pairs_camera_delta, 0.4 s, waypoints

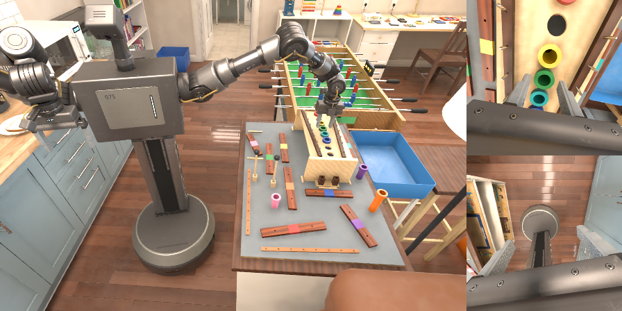R -486 -31 757, 0 74 67, -99 11 -12, 110. L 431 -146 1202, 0 74 67, 100 4 -4, 47. Base. Camera 866, 0 -74 -67

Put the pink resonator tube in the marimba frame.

R: position x=-1 y=+0 z=+0 | L: position x=-26 y=-17 z=-65 rotation rx=+0.0 ry=+3.4 rz=+3.0 grip=+9 | base forward=+0 left=+0 turn_left=+0.0
